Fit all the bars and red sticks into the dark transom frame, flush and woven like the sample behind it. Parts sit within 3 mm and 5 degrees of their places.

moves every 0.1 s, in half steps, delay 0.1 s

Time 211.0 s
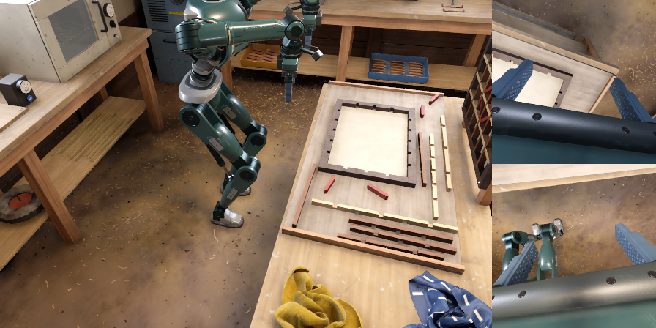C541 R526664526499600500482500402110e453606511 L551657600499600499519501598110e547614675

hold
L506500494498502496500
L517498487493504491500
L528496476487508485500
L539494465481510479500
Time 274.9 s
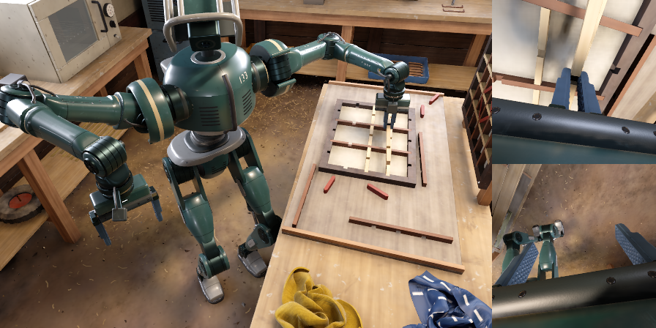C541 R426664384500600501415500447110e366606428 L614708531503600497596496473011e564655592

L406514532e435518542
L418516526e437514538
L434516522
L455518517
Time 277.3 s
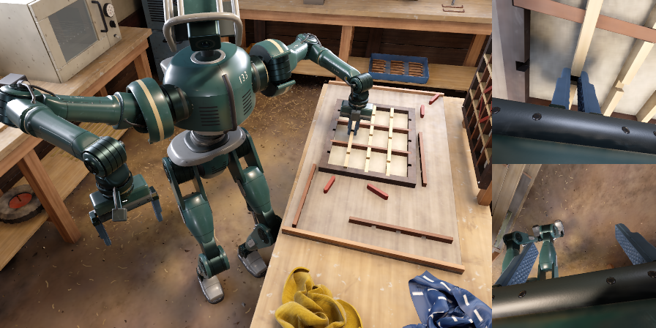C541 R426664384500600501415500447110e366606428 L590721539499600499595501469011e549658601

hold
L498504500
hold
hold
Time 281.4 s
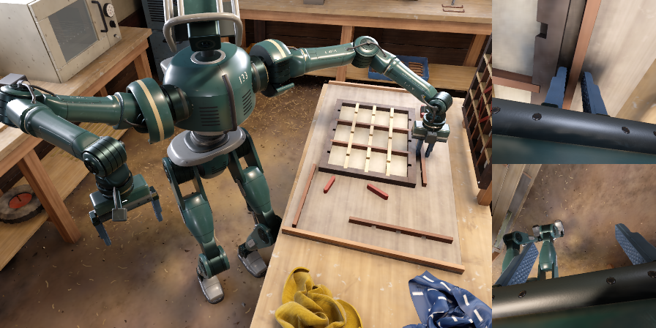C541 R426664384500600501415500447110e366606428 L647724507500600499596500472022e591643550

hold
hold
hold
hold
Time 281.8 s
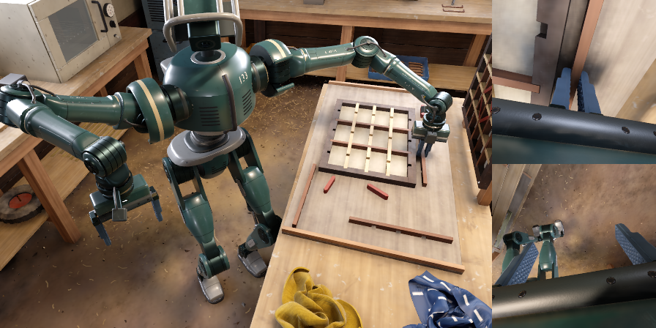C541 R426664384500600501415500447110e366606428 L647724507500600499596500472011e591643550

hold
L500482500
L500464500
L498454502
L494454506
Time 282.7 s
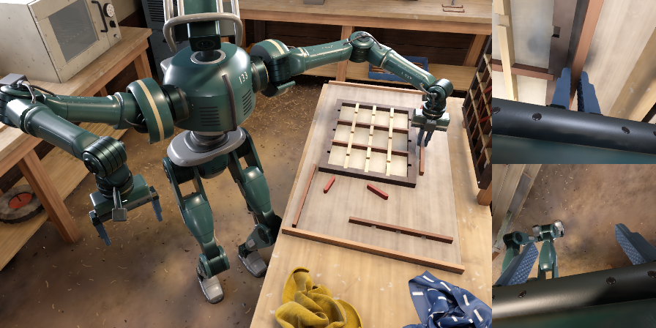C541 R426664384500600501415500447110e366606428 L643712510500600499592499461011e588641559

L468490522500538502500
L468492522500538502500
L471492520500538500500
L470494522500538500500
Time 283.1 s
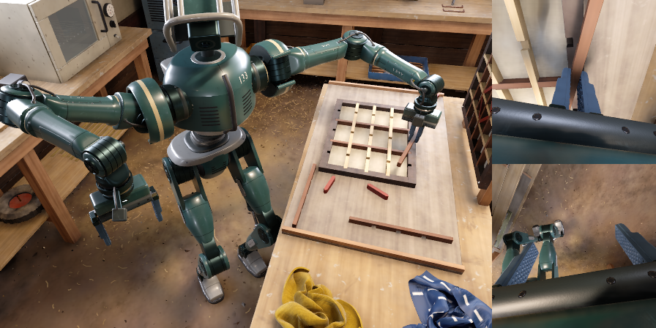C541 R426664384500600501415500447110e366606428 L637710514499600499578500437011e585643568

L470494522500538502500
L468496522500538502500
L468498522500538502500
L468500522500538502500
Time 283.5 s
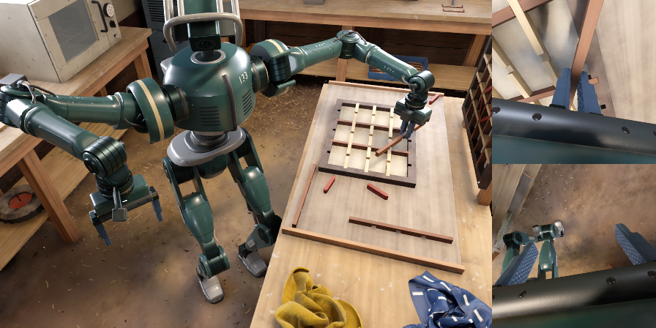C541 R426664384500600501415500447110e366606428 L630709519499600499557500418011e581646575

L470500522500538500500e478518529
L470502522498538500500e476522530
L468504522498538502500
L468504522500536502500
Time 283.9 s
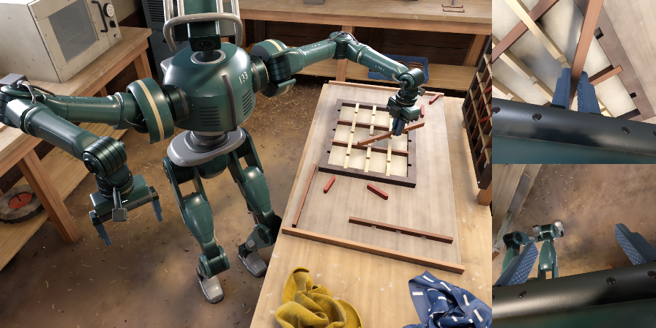C541 R426664384500600501415500447110e366606428 L624710524498600498532499405011e576650581

L468504522500536502500
L470506522500538502500
L470510522500538502500
L470510522500538500500e477514520
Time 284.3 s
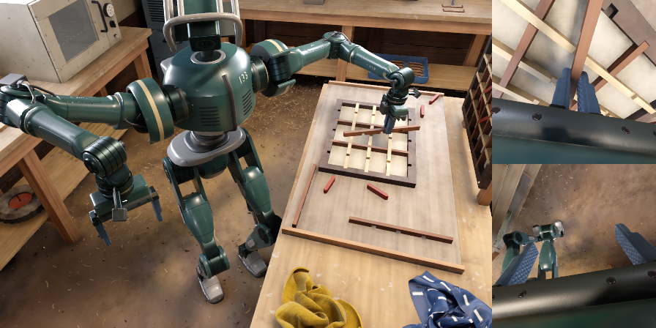C541 R426664384500600501415500447110e366606428 L617711529497600499504499400011e571652587

L473510518500538500500e477514520
L479510515500536502500e483508515
L485510511500530502500
L491510507500522500500
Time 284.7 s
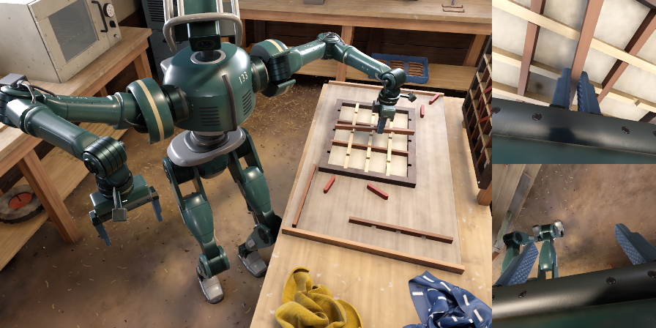C541 R426664384500600501415500447110e366606428 L613713532497600500479499402011e567654590

L496512504
L498512500500504500500
hold
L500502500
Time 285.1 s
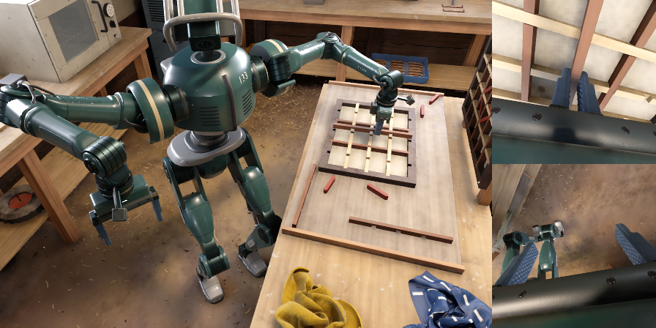C541 R426664384500600501415500447110e366606428 L612716532497600500473499404011e566653590

hold
hold
L500502500500504500500
L500506498500510500500
L500508498
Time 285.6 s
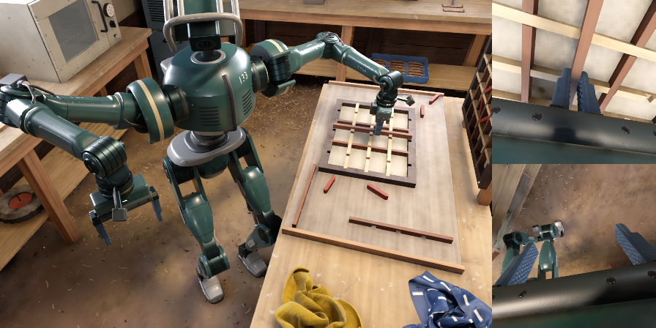C541 R426664384500600501415500447110e366606428 L612716532497600500470499405011e566653590

L500508500
L500508500
L500508500
L502508500
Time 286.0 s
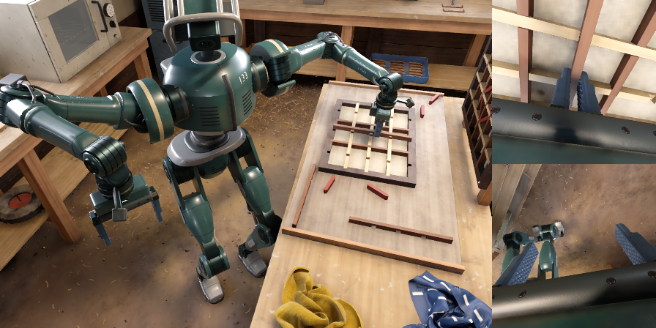C541 R426664384500600501415500447110e366606428 L612718532497600500469499405011e567653590

L502508500
L502510500
L500512500
L500512500
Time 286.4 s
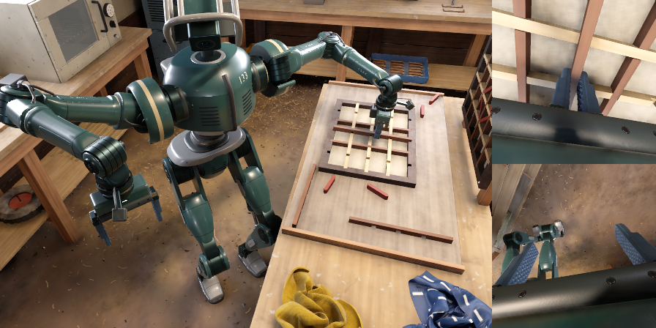C541 R426664384500600501415500447110e366606428 L612720532497600500469499405011e567653590

L500514500498500498500
L498516500e494506506
L498514500498500498500e494510504
L500506500
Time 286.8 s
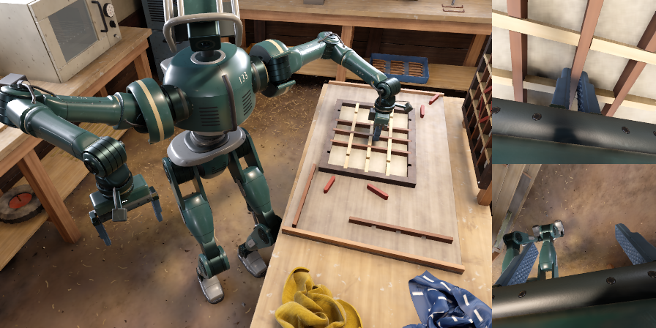C541 R426664384500600501415500447110e366606428 L612723532499600499469499405011e566654590

hold
hold
hold
L500504500500500500511
hold
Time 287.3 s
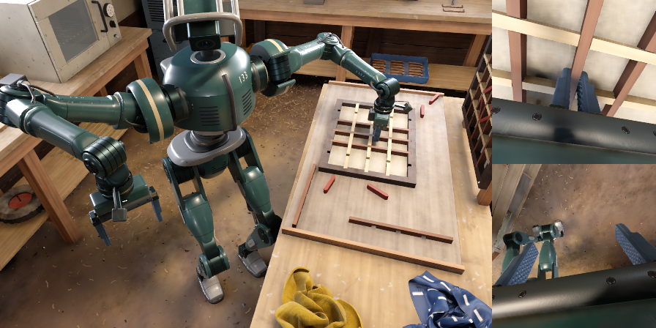C541 R426664384500600501415500447110e366606428 L612723532499600499469499405011e566654590

hold
hold
L500496500
L500482500
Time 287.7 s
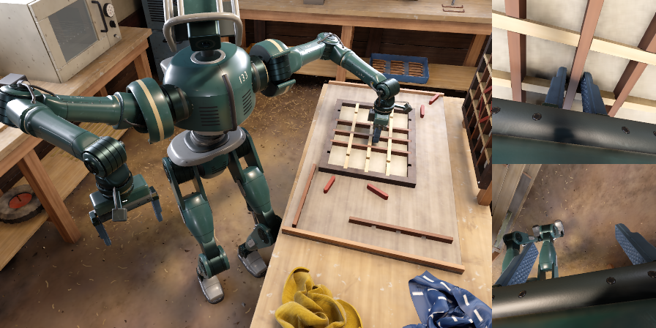C541 R426664384500600501415500447110e366606428 L612723532499600499469499405022e566654590

L500464498
L499454490
L498454478500500498506
L495464460
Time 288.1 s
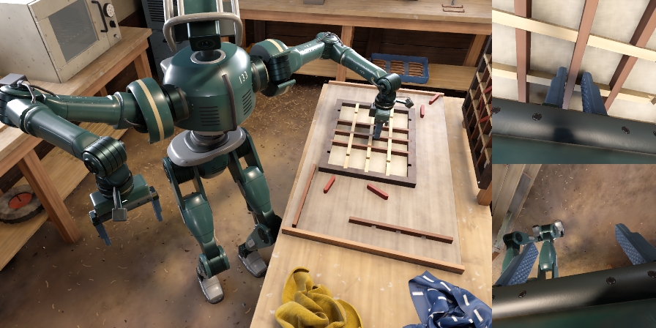C541 R426664384500600501415500447110e366606428 L612717531499600499469499405022e566653591

L490474441
L487480419
L484482405
L483486397
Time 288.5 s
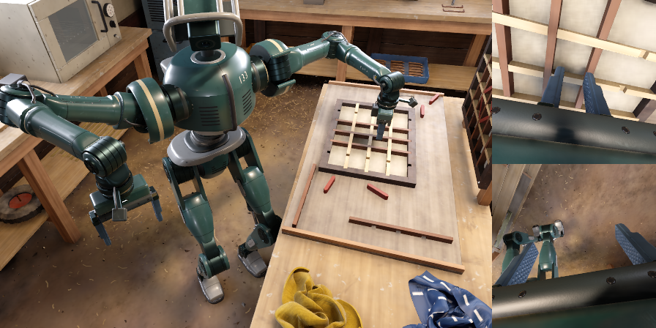C541 R426664384500600501415500447110e366606428 L610710517500600499469499405028e576649581

L483486397
L483488397
L483490397
L483492397
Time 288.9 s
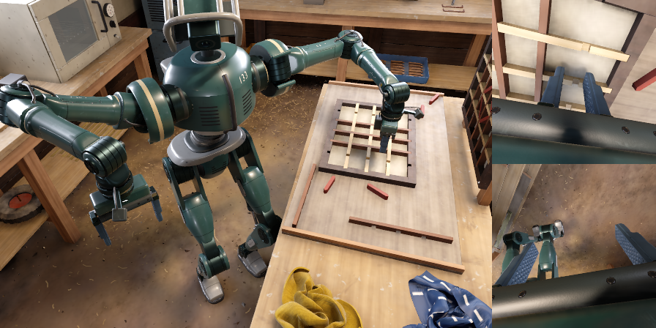C541 R426664384500600501415500447110e366606428 L606707495500600499469499405028e586642564

L483494397e530466406
L483496397
L485496397500500500500
L483504397
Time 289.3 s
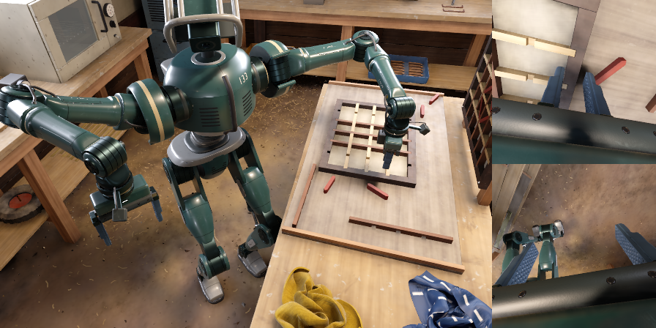C541 R426664384500600501415500447110e366607428 L603706475500600499469499405028e591637548

L485508397
L483508395
L483510397
L483512397
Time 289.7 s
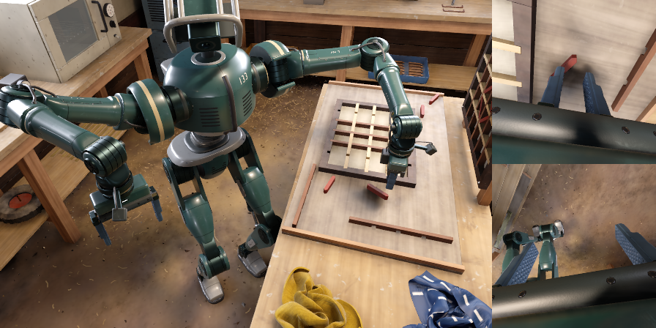C541 R426664384500600501415500447110e366607428 L599707450499600500469500405028e592634520

L485514401
L486516413
L489518431
L493518451
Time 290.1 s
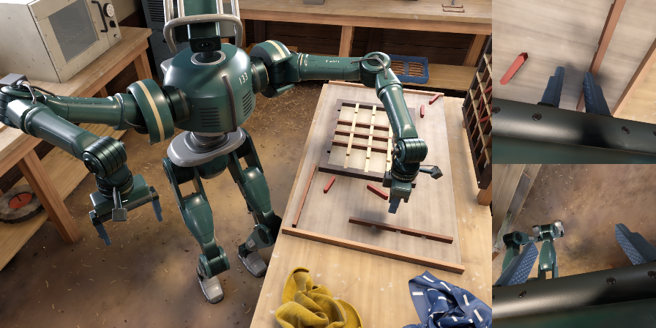C541 R426664384500600501415500447110e366607428 L595711430499600500469500405028e586638501

L496518470
L499510486
L500504496
hold
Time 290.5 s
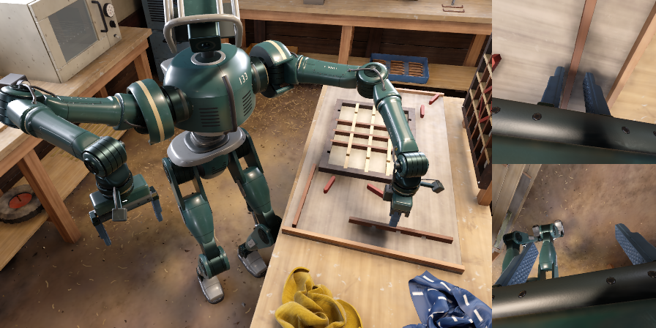C541 R426664384500600501415500447110e366607428 L594713425499600499469499405028e584639497

hold
L500512500
L500526500
L500538502
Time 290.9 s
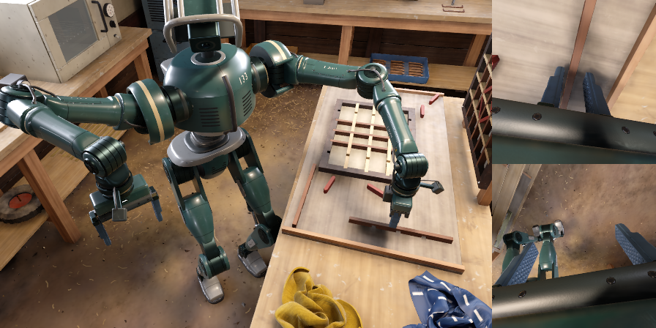C541 R426664384500600501415500447110e366607428 L594715425499600499469499405028e584640497

L500540500
L500536500
L500526500
hold
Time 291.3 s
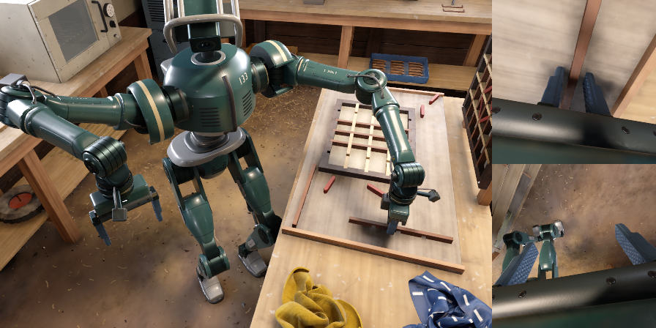C541 R426664384500600501415500447110e366607428 L594723425499600499469499405028e584644495

L500504500
L500500500500500500472
hold
hold
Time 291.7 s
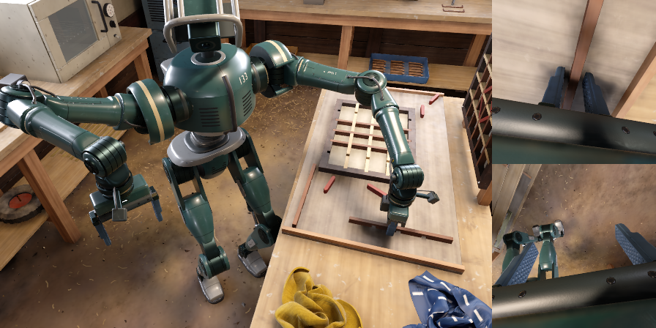C541 R426664384500600501415500447110e366607428 L594724425499600499469499405018e584645495

hold
hold
hold
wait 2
L500482500
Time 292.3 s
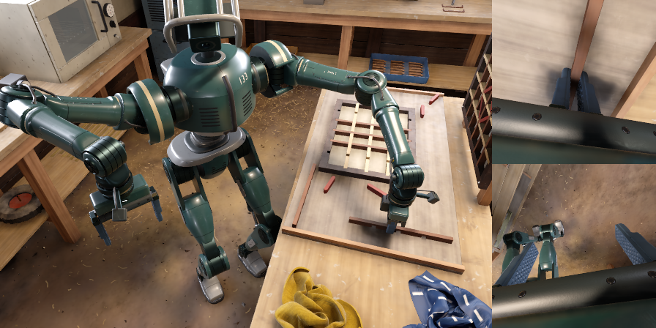C541 R426664384500600501415500447110e366607428 L594724425499600499469499405011e584645495

L500464502
L499452510e507464515
L499454522e512466527
L497462542
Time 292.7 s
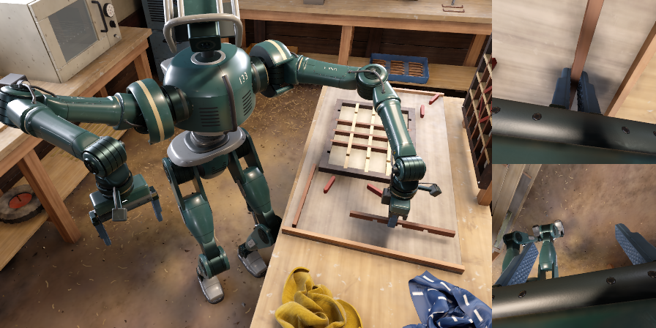C541 R426664384500600501415500447110e366606428 L594715427499600499469499405011e585639499

L498474562
L496480584
L495482602
L495484610
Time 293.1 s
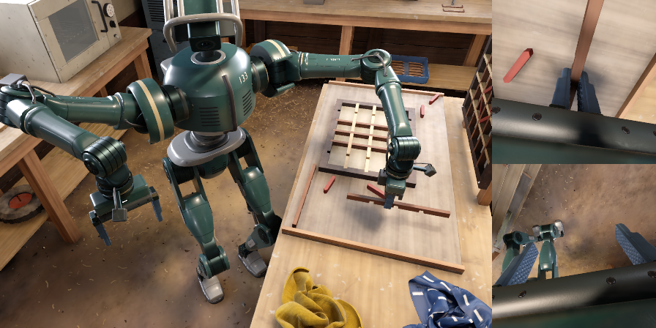C541 R426664384500600501415500447110e366606428 L594710444500600499469499405011e591635517

L495486608
L495492610500506498500
L495496610498510494500
L495500610500508494500
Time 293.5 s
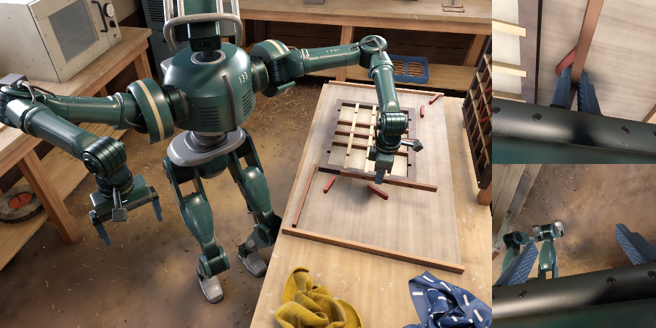C541 R426664384500600501415500447110e366606428 L593708467502600498465499406011e592636541

L495502608
L497508608
L497512606
L496516592
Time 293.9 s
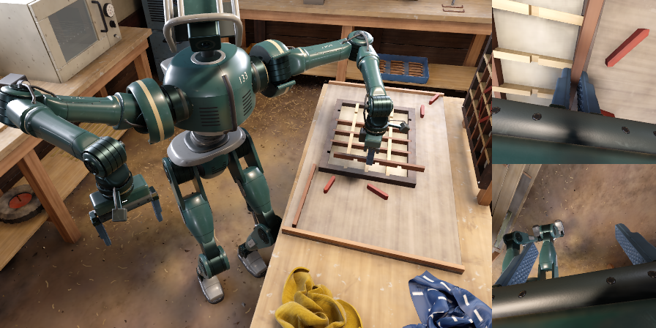C541 R426664384500600501415500447110e366606428 L592710490503600498464500407011e586643565

L495518572
L497520550
L498520532500500500500
L499518516
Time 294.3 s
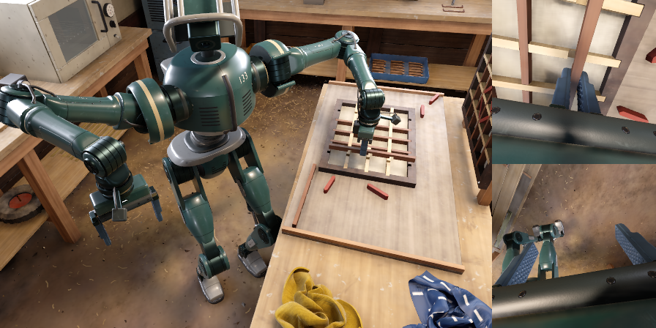C541 R426664384500600501415500447110e366606428 L591714502503600499464500407011e580647576

L500514504
hold
hold
hold
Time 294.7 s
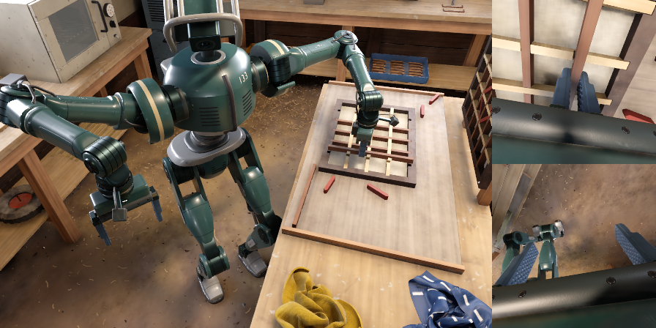C541 R426664384500600501415500447110e366606428 L591716502503600499464500407011e579647576

L500506500500494502500
L498512500500490502500
L498512500
L500508498
L500508498
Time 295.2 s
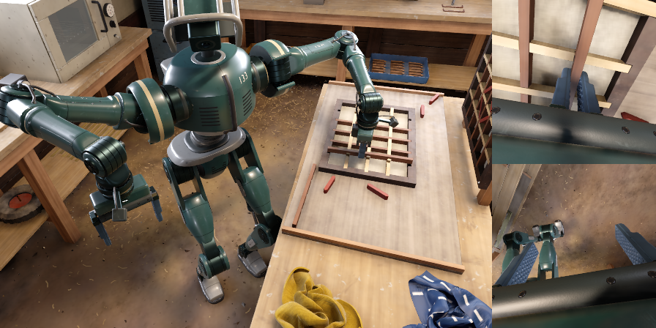C541 R426664384500600501415500447110e366606428 L591718502502600499468499405011e580647576

L500508500
L498508502
L496508502
L496510502500500500500
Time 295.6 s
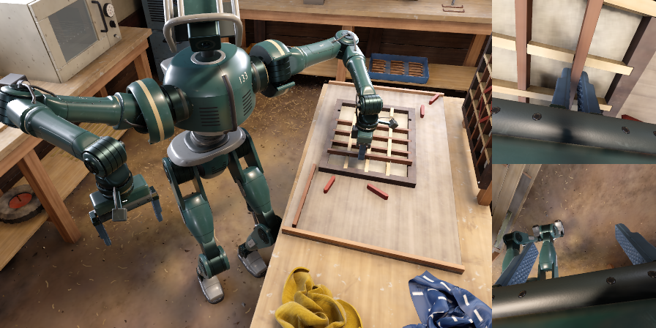C541 R426664384500600501415500447110e366606428 L591719502502600499469499405011e580647575

L498512500
L498514500500500502500
L500514500
L500514502502500504500
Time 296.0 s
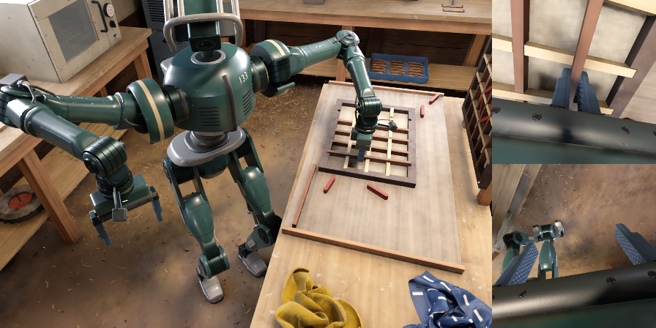C541 R426664384500600501415500447110e366606428 L591722502502600498469499405011e581646575

L500514502502500504500
hold
hold
hold
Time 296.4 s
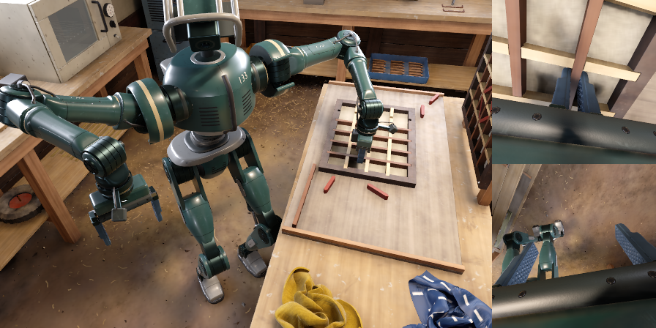C541 R426664384500600501415500447110e366606428 L591723502500600499469499405011e581646574

L500506500500500500511
hold
L500506500
hold
L502496504
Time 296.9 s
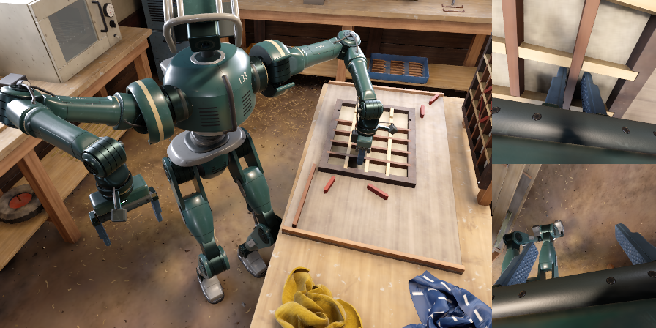C541 R426664384500600501415500447110e366606428 L590723502500600499468499405022e581646573

L502478504
L502450500
L500430500
L500428500
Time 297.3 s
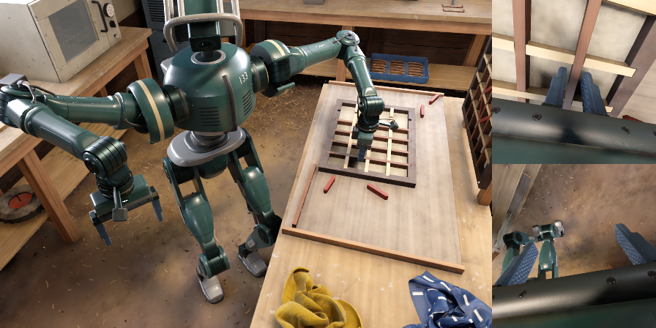C541 R426664384500600501415500447110e366606428 L591716502500600499469499405022e580646576

L500440500
L500460500
hold
hold
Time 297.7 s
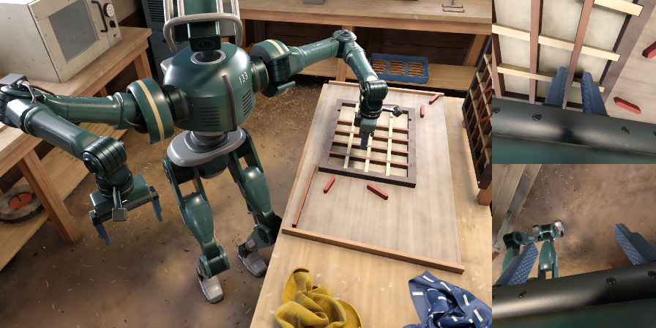C541 R426664384500600501415500447110e366606428 L590705502499600499469499405022e579647577

L502500498
hold
L500500500 B499501499
B495504496
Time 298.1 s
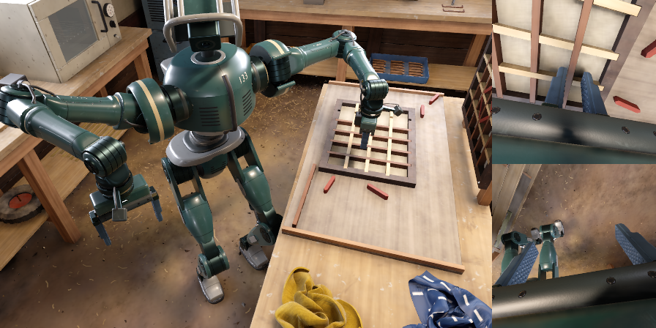C541 R426664384500600501415500447110e366606428 L591705502499600499468499405022e579646577

B489510491
B482515487
B476521483
B471525479
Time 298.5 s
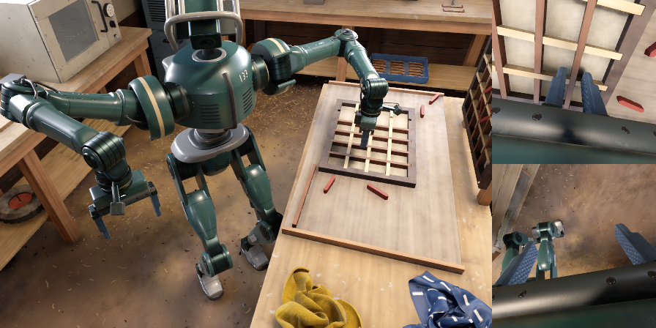C541 R424664390500600501414500449110e365606436 L591705505499600499466499406022e581646580

B468529475
B464532472
B461535470
B458537468
